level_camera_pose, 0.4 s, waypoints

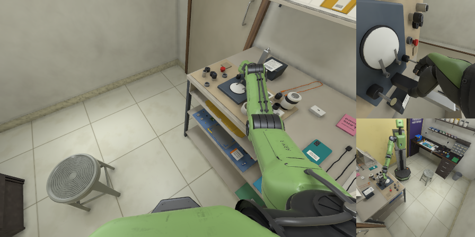R 412 505 677, 77 47 43, -54 14 83, 47, tips 15 15 124, 23 78 125, 6 77 125, -10 40 66. Base. Camera 609, 0 82 58, 100 0 0
R603626419577547543446514583047t500500500i500500500m500500500r500500500 B500500500

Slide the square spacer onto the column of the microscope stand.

R593616415570560538452500588048t500499500m501501500r500500499
